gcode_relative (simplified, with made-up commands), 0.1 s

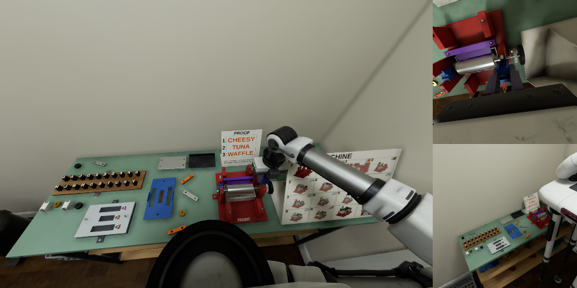R 526 -217 139, 1 -1 -100, 0 -100 1, 21. Base. Camera 249 -6 657, 68 -5 -73, -8 -100 0

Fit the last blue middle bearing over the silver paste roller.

G91 G1 X0.0 Y-0.2 Z-4.2 A0.0 B0.0 C0.0 S10.8
